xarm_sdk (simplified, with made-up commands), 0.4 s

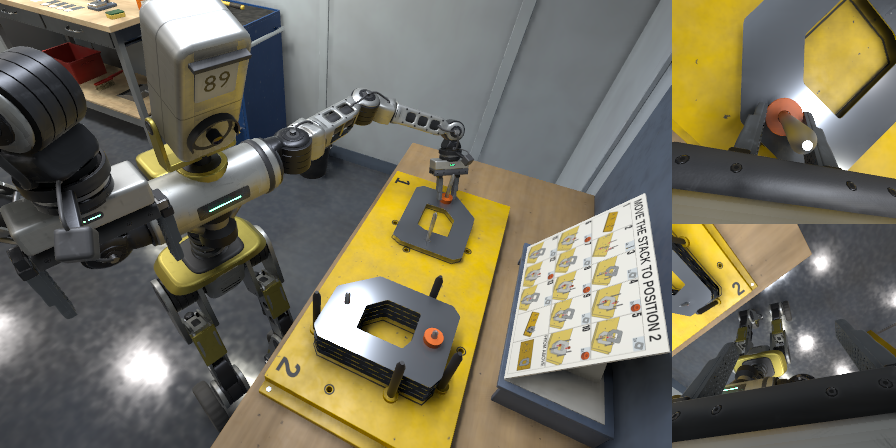R 332 -229 466, 0 0 -100, 0 -100 0, 110. L 256 679 35, 33 -23 -91, -57 -82 0, 37. Base. Camera 675 -241 814, -50 50 -70, 68 73 4
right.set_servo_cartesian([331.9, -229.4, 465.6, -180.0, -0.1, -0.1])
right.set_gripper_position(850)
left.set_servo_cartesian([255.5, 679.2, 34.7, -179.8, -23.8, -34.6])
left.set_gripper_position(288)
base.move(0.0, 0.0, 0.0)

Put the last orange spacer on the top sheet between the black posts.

right.set_servo_cartesian([331.6, -229.3, 465.5, -180.0, 0.0, -0.1])
left.set_servo_cartesian([255.6, 679.3, 96.6, -179.8, -23.8, -34.6])
left.set_gripper_position(201)
